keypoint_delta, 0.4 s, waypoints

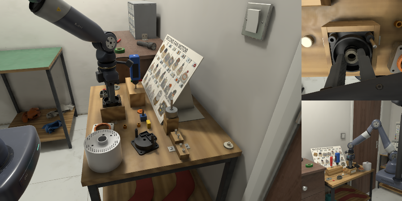R -166 377 692, 0 100 0, 47 0 -88, 23. Base. Camera 468, -1 50 87, 100 1 0

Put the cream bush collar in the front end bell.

R495506506514501480504497498 B500500500
